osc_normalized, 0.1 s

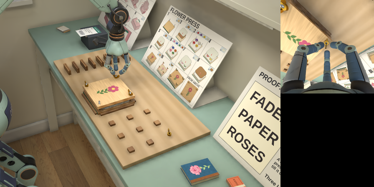R 511 21 897, -1 1 -100, 93 36 -1, 20, tips 0 -18 146, 16 9 147, -16 9 147. Base. Camera 161 -1090 1632, 31 75 -59, 93 -36 3

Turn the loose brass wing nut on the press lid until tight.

[0.002, 0.002, 0.001, 0.001, -0.007, 0.340, 0.72, 0.000, 0.000, 0.000, 0.000, 0.000, 0.000, 0.000, 0.000, 0.000, 0.000, 0.000, 0.000]
